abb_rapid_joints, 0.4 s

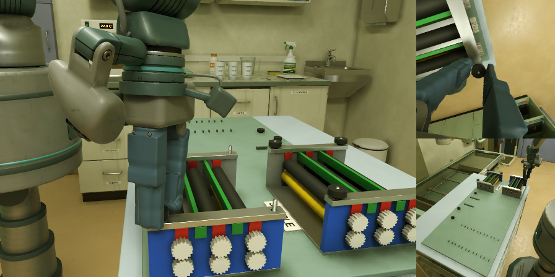R joints 61 54 85 -9 38 161, 318 -576 112, -5 -9 -99, -58 -81 11, 26. Torso joints 283. Base. Camera 296 -905 296, 24 93 -28, 97 -25 1
MoveAbsJ [61.5,53.6,85.5,-8.7,37.8,161.0], vmax, fine, tool0;
g_MoveTo 26.1;
Set_torso [283.1];
Set_base [0.0,0.0,0.0];

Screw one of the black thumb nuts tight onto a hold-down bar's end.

MoveAbsJ [61.4,53.7,85.4,-9.0,38.3,165.3], vmax, fine, tool0;
g_MoveTo 39.4;
Set_base [0.2,-0.2,0.0];
